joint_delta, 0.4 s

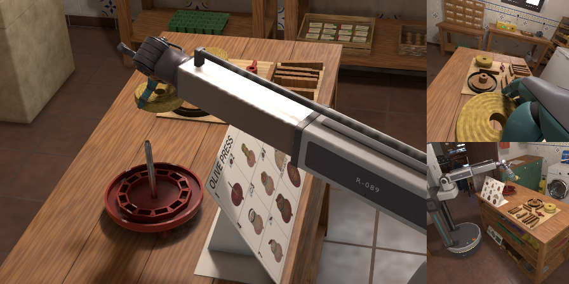R joints 1 96 274 -37 -74 98, 898 -114 255, 40 3 -92, 6 -100 0, 93, tips 16 -19 118, 21 112 114, 4 113 119, -13 111 116, -28 103 97. Torso joints 712. Base. Camera -146 905 1137, 53 -62 -58, -78 -62 -5

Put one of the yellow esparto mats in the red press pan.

Rt496518504i499492503m502490503r501492503l500500499 B486609454
